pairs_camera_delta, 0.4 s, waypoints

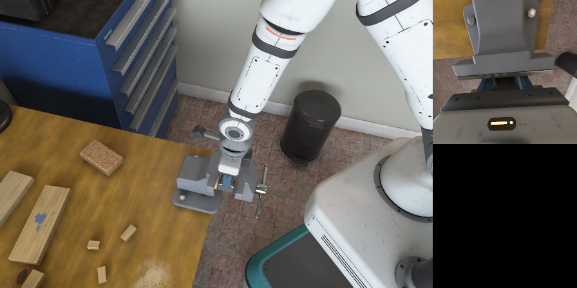R 33 81 855, -6 58 81, 24 -78 58, 50. Camera 823, 5 -58 -81

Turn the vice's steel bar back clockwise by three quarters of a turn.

position x=+0 y=-2 z=-3 rotation rx=-0.1 ry=-0.1 rz=+0.1 grip=+5
